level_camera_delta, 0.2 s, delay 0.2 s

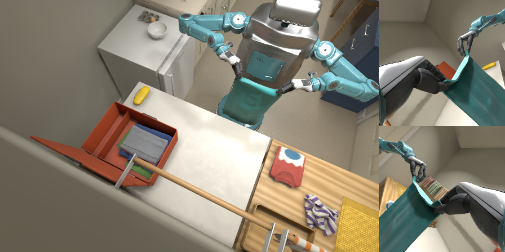R 264 888 683, 34 74 -58, 37 -67 -64, 0, tips 20 45 125, 21 59 126, 5 49 125. L 465 887 586, -66 74 -9, 74 67 11, 0, tips 16 -40 125, 22 -50 126, 3 -48 124. Base. Camera 1278, 1 91 41, 100 -2 0

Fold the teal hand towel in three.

R500500500t499533484i499478490m500492496 L500500500t503469485i497520490m501509495
